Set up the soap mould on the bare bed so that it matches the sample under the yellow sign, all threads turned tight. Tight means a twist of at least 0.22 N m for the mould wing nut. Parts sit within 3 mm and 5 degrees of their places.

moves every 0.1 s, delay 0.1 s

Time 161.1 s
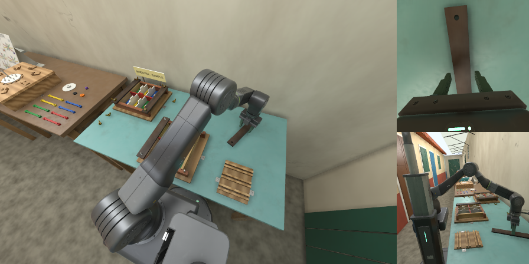C556 R567666369499600499571500429056e505557322 E432556

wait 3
R498499500
R497499500
hold
hold
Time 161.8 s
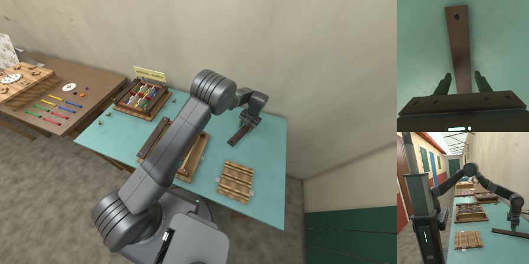C556 R567667369499600499571500429056e505557322 E432556

hold
R498503499
R498506499
R498508500
R499507500
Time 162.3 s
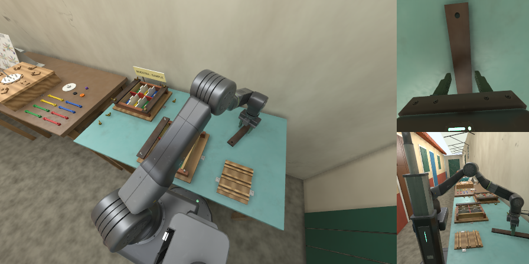C556 R567668369499600499571500429056e505558323 E432556

R499506499
R499504499
R499502499
R499501500500500500460
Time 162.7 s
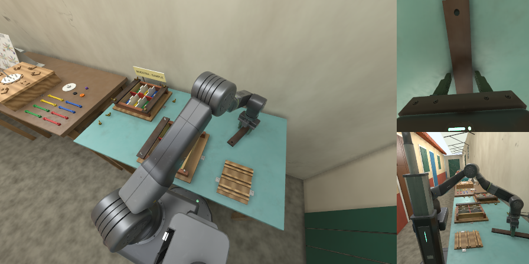C556 R567671369499600499571500429056e505559323 E432556

R499500500500500500460
R499499499500500499460
R499499499
hold
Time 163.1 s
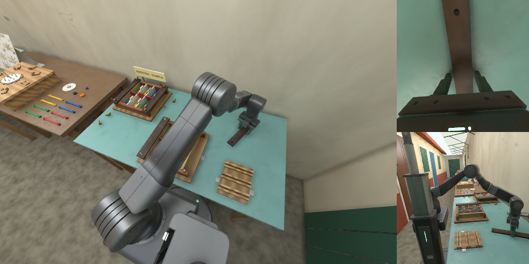C556 R567672369500600499571500429056e505560324 E432556

R498499500500500500460
R499499500500500500490
R499499499500500500490
R499499499500500500490
hold
R498498499
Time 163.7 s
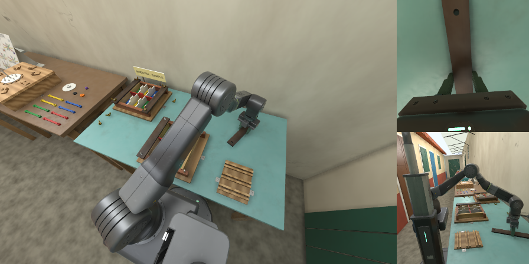C556 R567672369500600499571500429043e505560324 E432556

R497492499
R494485497500499500500
R482480490500498500500
R469478484500497500500
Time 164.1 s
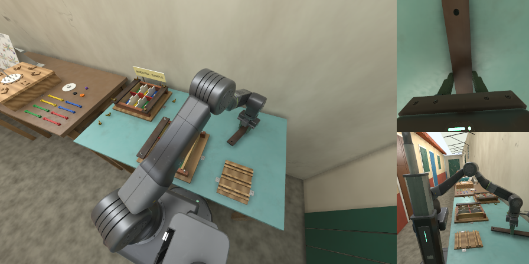C556 R565668368500600499571500430043e504557323 E432556

R459478478500495500500
R453480474500493500500
R450482473500492500500
R449483473500492501500
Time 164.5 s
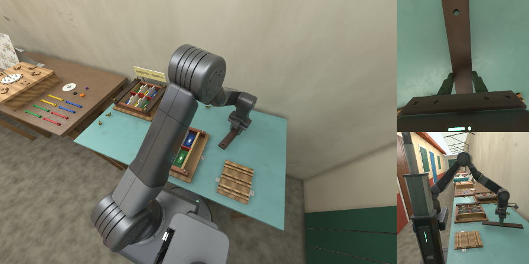C556 R546659358501600500577500436043e494539316 E432556

R449484473500491501500
R449484473499491500500
R448483473499491500500
R449483473500491501500
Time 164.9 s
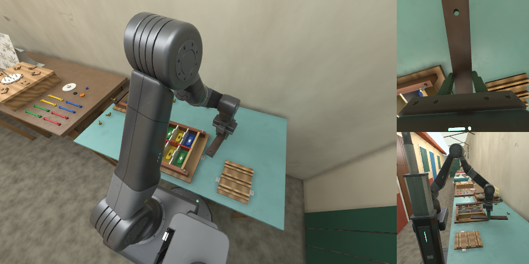C556 R524652346500600500585499447043e481524308 E432556

R450484473500492501500
R450486473500492500500
R453488475500493500500
R458492477499495501500
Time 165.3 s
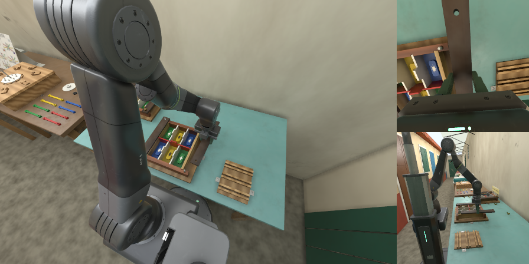C556 R503646334501600500591500459043e466512297 E432556

R467499482499497501500
R476505488500498500500
R487508494
R495508498
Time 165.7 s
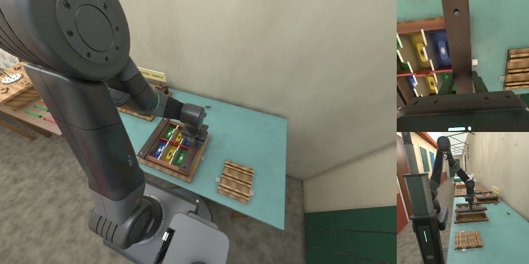C556 R490646327500600500593500463043e458508291 E432556

R499506499
R500503499
R499501499
hold
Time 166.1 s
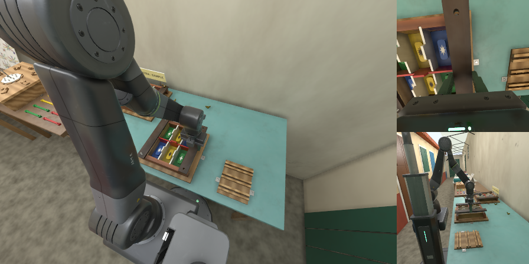C556 R490649327500600500593500463043e459509294 E432556

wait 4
R500499500
hold
R500500499
hold
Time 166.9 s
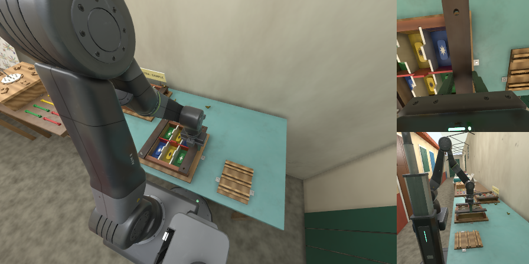C556 R490649327500600500593500463043e459509294 E432556

hold
R499500499500499500500
R499501499
R499503499500499500500
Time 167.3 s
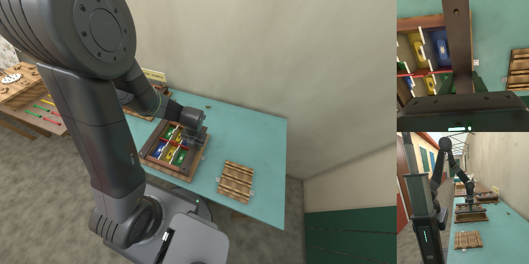C556 R490649327500600500593500464043e459509294 E432556

R499505499
R499506500
R499506500
R499505499
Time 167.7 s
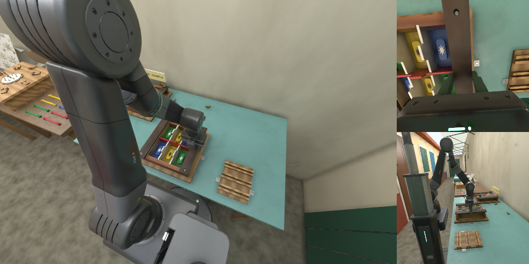C556 R490652327500600499593500464043e460511296 E432556

R499503499
hold
hold
hold
R499504499
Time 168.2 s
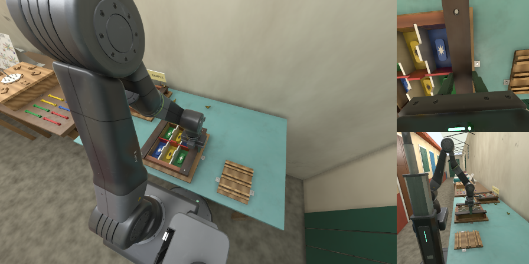C556 R490653327500600499593500464043e461511298 E432556

R499508499
R499507500
R500504500500500500513
hold
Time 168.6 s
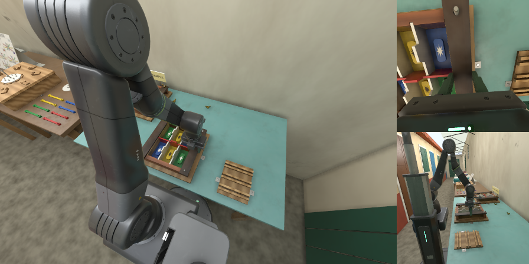C556 R490656327500600499593500464043e462513300 E432556

R499501499
hold
hold
hold
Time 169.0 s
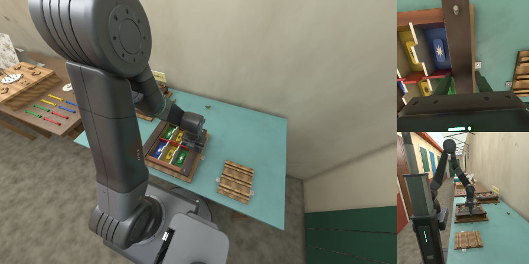C556 R490656327500600499593500464056e462513301 E432556

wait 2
R499491500
R498483503500500500474
R493481515501501500500
R488484530500502500500
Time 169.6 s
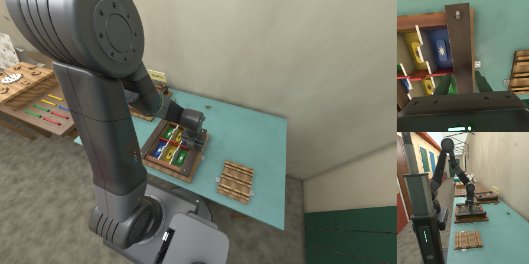C556 R489652328500600500593500464056e460511298 E432556

R483490544500503500500
R480497552500503500500
R479502554500504500500
R479504554501504500500
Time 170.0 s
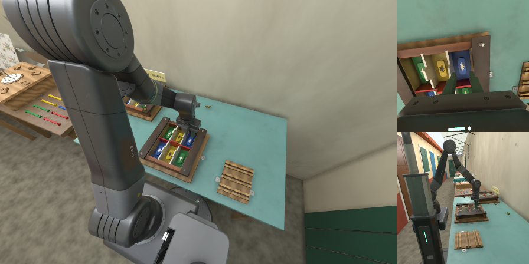C556 R482649349500600499592500460030e455513302 E432556

R479505554501504500500
R479505554500505500500
R479505554500505500500
R479505554501505500500
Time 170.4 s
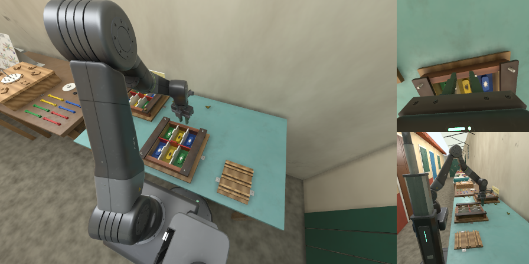C556 R473651373500600499588499453030e450521315 E432556

R480506554501505500500
R480506554501505501500
R479505554501505501500
R479505553501504500500
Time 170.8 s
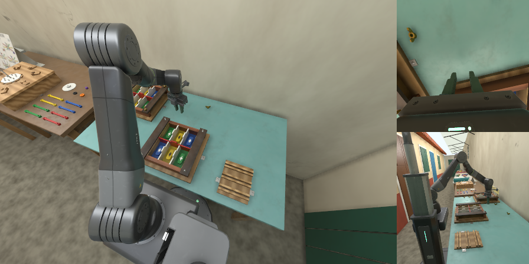C556 R463654397500600499585500447030e445532328 E432556

R479506553501504500500
R480506553501504500500
R482507549501503500500
R484509542501502500500
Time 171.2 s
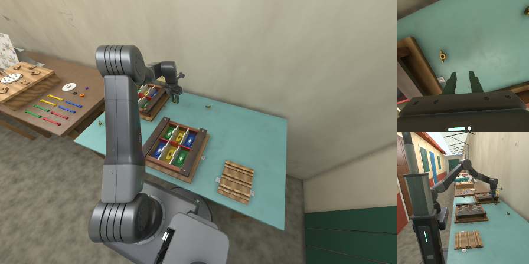C556 R454656421500600499581499442030e440548341 E432556

R488511533501502500500
R491512524
R495510512
R499508503
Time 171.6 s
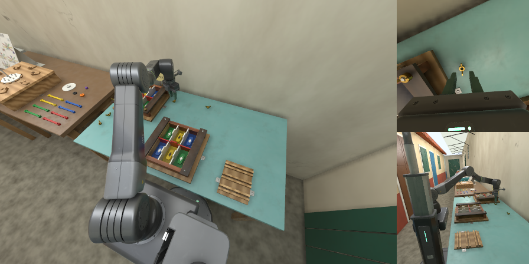C556 R449662434500600499580499440030e437565349 E432556

R501505500
R501504499
R500501499
hold
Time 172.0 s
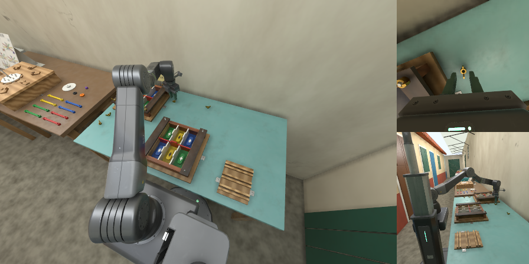C556 R449664435500600500580500440030e437567350 E432556

hold
hold
hold
R501499498
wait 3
R501504499
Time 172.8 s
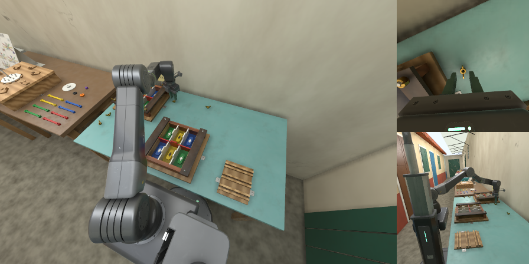C556 R449664434500600500580500440030e437567350 E432556

R502510498
R501514499
R500514499
R500510499
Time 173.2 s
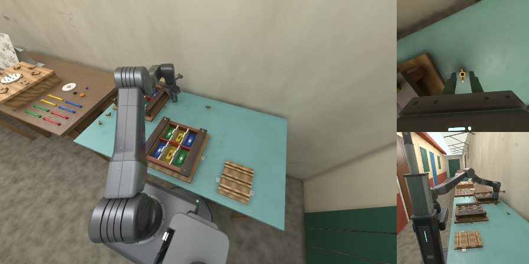C556 R450669434500600500580500440030e437569351 E432556

R500505499500500500470
R500501499
hold
hold
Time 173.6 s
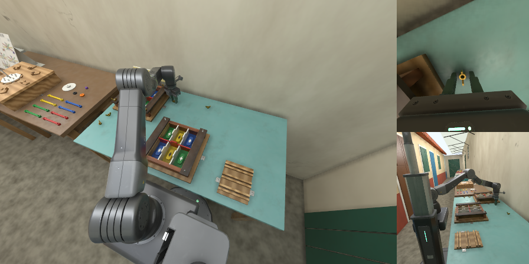C556 R450672434500600500580500440028e437571352 E432556

hold
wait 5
R500498499
R500492497
R500485494
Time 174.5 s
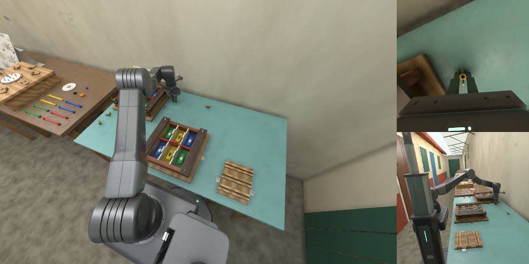C556 R450671434500600500580500440016e437571352 E432556

R499479482
R497476469500499500500
R496473458
R495474451499499500500
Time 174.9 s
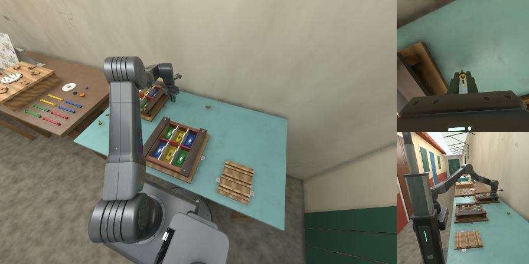C556 R449662425500600501580500440016e437559346 E432556

R494476447499498500500
R494477446499498500500
R495477446499498500500
R495479448499498500500
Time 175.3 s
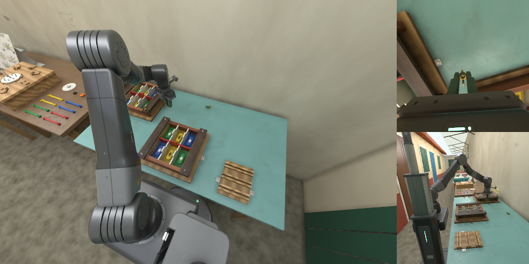C556 R447651402500600500582500442016e436537332 E432556

R495482451
R495487456499499500500
R496495466
R498503476
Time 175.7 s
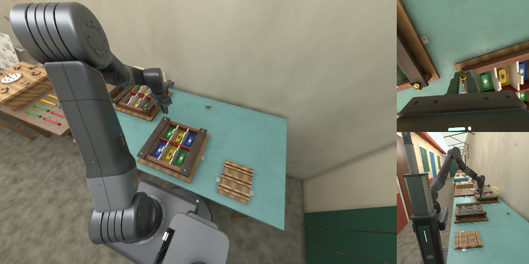C556 R445645382500600500583500444016e435522317 E432556

R499507487
R499508495
R500506499
R500503499
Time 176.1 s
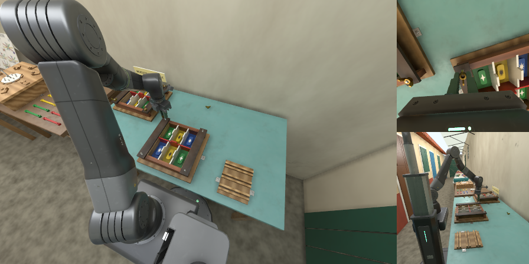C556 R444648377500600499583499444016e435521315 E432556

hold
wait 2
R500500500
R500501500
R500503499
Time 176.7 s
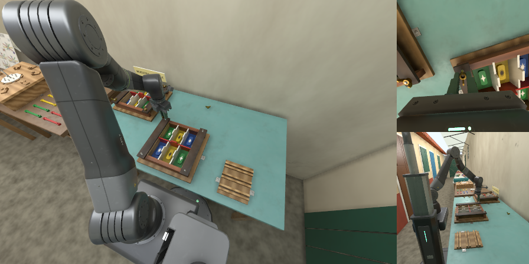C556 R444649377500600499583499444016e435521316 E432556

R500505499
R500506499
R500505499
R500504499
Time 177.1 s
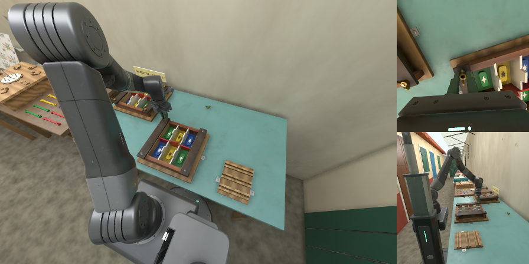C556 R444651377500600499583499444016e435523317 E432556

R500503499
R500502499501500500500
hold
hold
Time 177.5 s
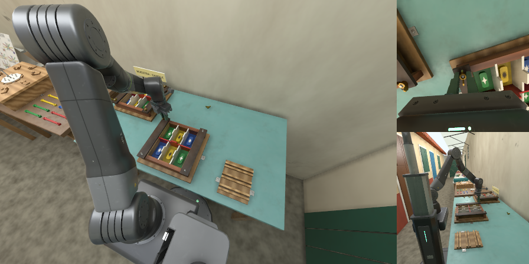C556 R444652378500600499583500444016e434523318 E432556

R500501499500524500500
R500501499500549500500
R500501499500558500500
R500501499500555500526
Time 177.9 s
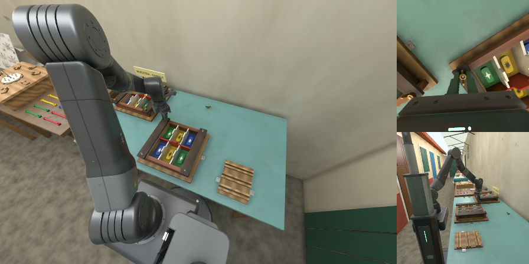C556 R444652377500600499558500419016e435523318 E432556

R500501499501534500500
R500501499501512500500
hold
hold
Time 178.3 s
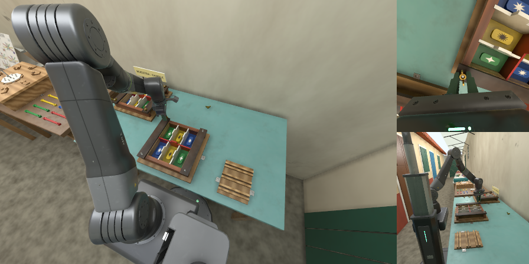C556 R444652378500600500509500400016e435523318 E432556

hold
hold
hold
hold
hold
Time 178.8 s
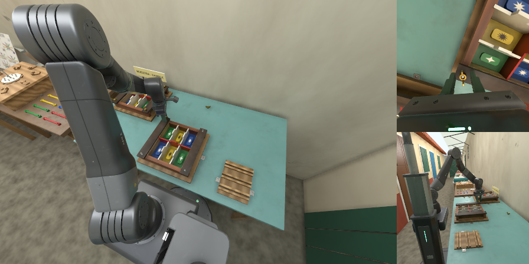C556 R444653377500600500509500400042e435523318 E432556

R500498500
R499493503
R497490507
R488493507500497500500
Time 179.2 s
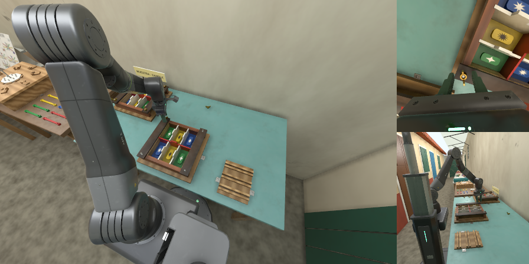C556 R444651378500600500509500400042e435523318 E432556

R480497506500495500500
R483499511500494500500
R493500518500493500500
R506500519500493500500
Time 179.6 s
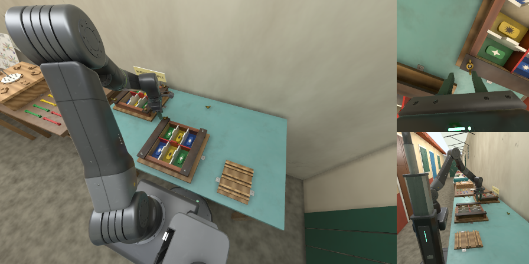C556 R438650382500600500515500401042e432524319 E432556

R517499516500494500500
R523499506500494500500
R524499496501493500500
R517500485501493500500
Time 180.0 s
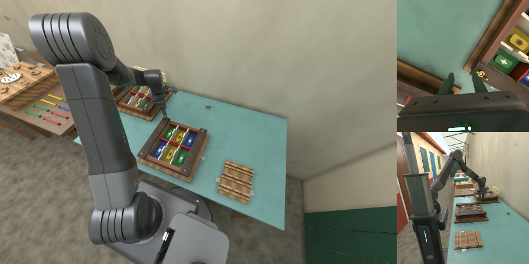C556 R444650389500600499525499403042e434527322 E432556

R506499479500493500500
R493499477500494499500
R482500480500494499500
R475500488499493500500
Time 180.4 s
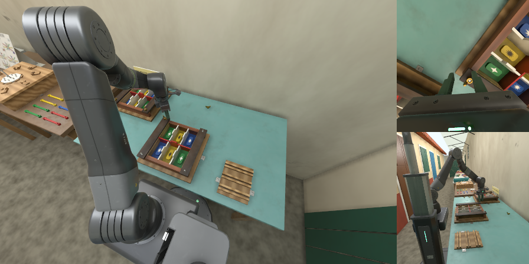C556 R446650381500600500535501406041e436523318 E432556

R472500497499493500500
R479499509500494500500
R489499517500494501500
R503500521500494501500
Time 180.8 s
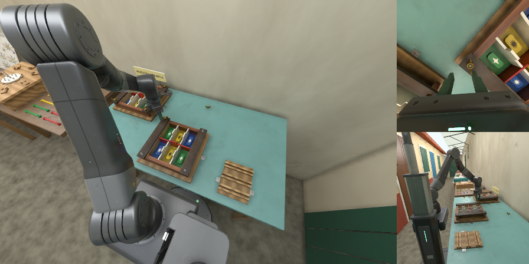C556 R437650381500600500544500410042e431523318 E432556

R514500519500494500500
R521500510500494500500
R524499501501493500500
R519499489501493500500
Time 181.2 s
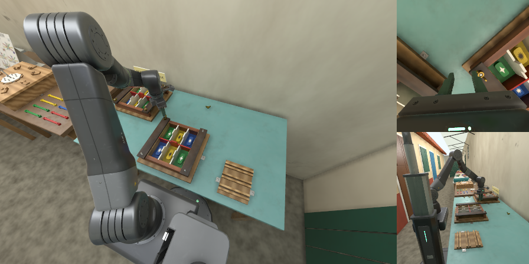C556 R441650388500600499552499415042e433527322 E432556

R509499480500493500500
R497499476500494500500
R486500476500494500500
R477500483500493499500
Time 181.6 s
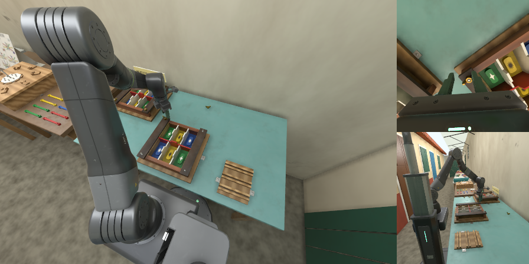C556 R445650381499600500561500420042e435524319 E432556

R474500493500493500500
R479499505499494500500
R488500515499494500500
R499500521500494500500
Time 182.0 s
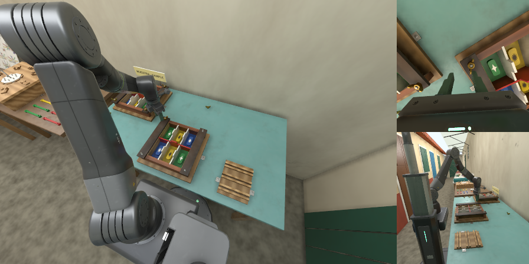C556 R436650379500600500568500427042e430523317 E432556

R510500521501494500500
R518499515501493501500
R523499506500493500500
R519499492500494500500
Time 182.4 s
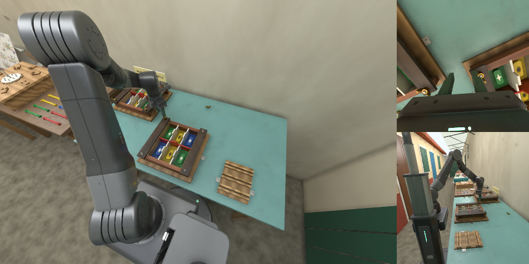C556 R439651387500600500575500434042e432526321 E432556

R512499481501494500500
R501499474500493500500
R491500473500493500500
R482500479500494500500
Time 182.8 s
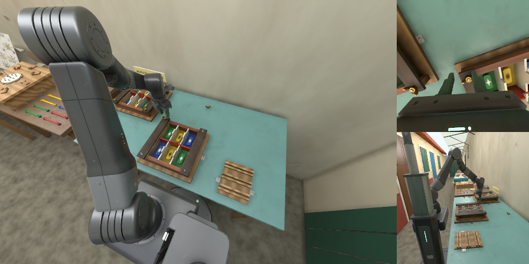C556 R443650381499600500582500442042e434523318 E432556

R477500488500494499500
R479499502500494500500
R484500513499494500500
R495500521500494500500
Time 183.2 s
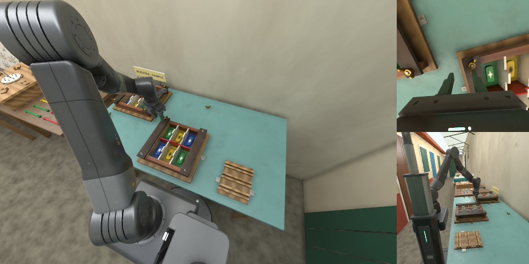C556 R435651376500600500587500450042e430522316 E432556

R505500523500493501500
R515499518500493501500
R520499509500494500500
R520500495501494500500
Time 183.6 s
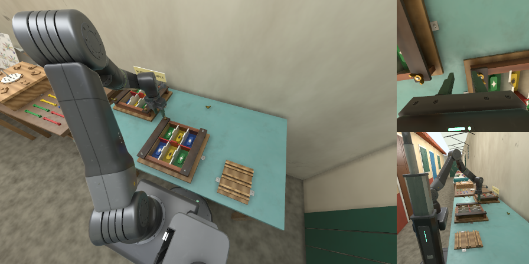C556 R437651385500600499591500459042e431526321 E432556

R515499483501493500500
R506499475500493500500
R499500473500494499500
R502504484
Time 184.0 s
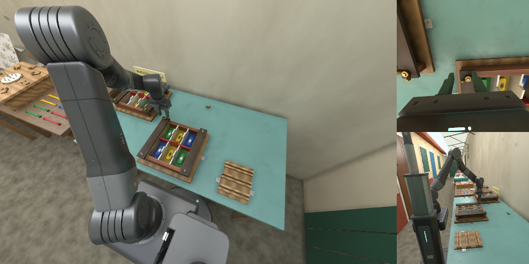C556 R442651380499600500595501469042e434523318 E432556

R507507498499499500460
R506506504499500500460
R502502502500500500460
R500499499
